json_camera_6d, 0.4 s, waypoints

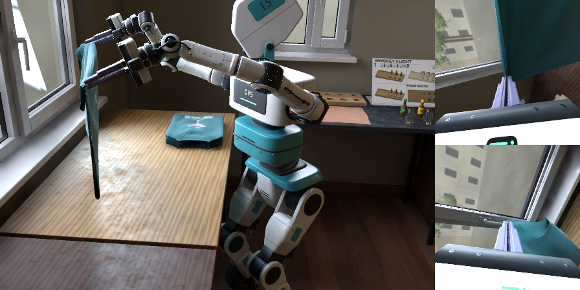R -523 -416 1841, -94 29 20, 35 81 47, 4. L -367 -177 1290, -89 44 -12, 35 82 45, 3. Base. Camera 1651, 2 -92 -39
{"right": {"position": [-0.523, -0.416, 1.841], "rotation": [0.026, -0.510, 0.860, 0.351, 0.810, 0.470], "gripper": 0.004}, "left": {"position": [-0.367, -0.177, 1.290], "rotation": [-0.294, -0.365, 0.884, 0.346, 0.821, 0.454], "gripper": 0.003}, "base": [0.000, 0.000, 0.000]}

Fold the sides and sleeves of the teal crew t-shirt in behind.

{"right": {"position": [-0.526, -0.406, 1.814], "rotation": [0.052, -0.509, 0.859, 0.355, 0.814, 0.460], "gripper": 0.002}, "left": {"position": [-0.348, -0.168, 1.270], "rotation": [-0.270, -0.368, 0.890, 0.351, 0.823, 0.446], "gripper": 0.002}, "base": [0.000, 0.000, -0.042]}
